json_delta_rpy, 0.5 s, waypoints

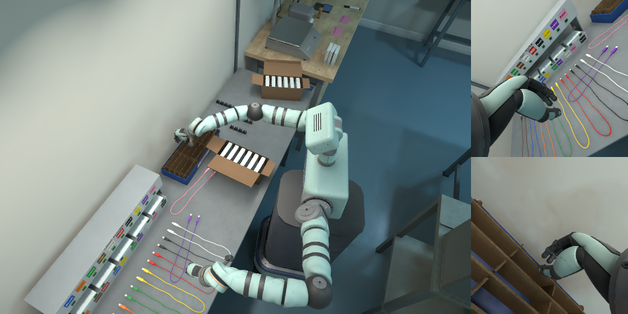R 734 -164 92, 9 -5 -99, 97 -22 10, 13, tips 13 27 105, 20 53 106, 5 52 105. L 446 501 223, 0 0 -100, -98 17 0, 13, tips 13 -27 105, 20 -53 105, 6 -53 106. Base. Camera 290 754 1348, 9 -57 -81, -98 -20 3

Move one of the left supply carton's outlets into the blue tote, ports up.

{"right": {"position": {"x": -2.4, "y": -0.8, "z": 72.9}, "rotation": {"roll": 0.0, "pitch": 0.1, "yaw": 0.3}, "grip": 0.17, "thumb": {"thumb_x": 0.0, "thumb_y": -0.1, "thumb_z": 0.0}, "index": {"index_x": 0.0, "index_y": -1.0, "index_z": 0.0}, "middle": {"middle_x": 0.0, "middle_y": 0.1, "middle_z": 0.0}}, "left": {"position": {"x": -0.1, "y": 0.1, "z": 0.0}, "grip": 0.18, "thumb": {"thumb_x": 0.1, "thumb_y": 0.4, "thumb_z": 0.3}, "middle": {"middle_x": 0.0, "middle_y": -0.1, "middle_z": 0.0}}, "base": {"forward": 0.0, "left": -0.1, "turn_left": 0.0}}
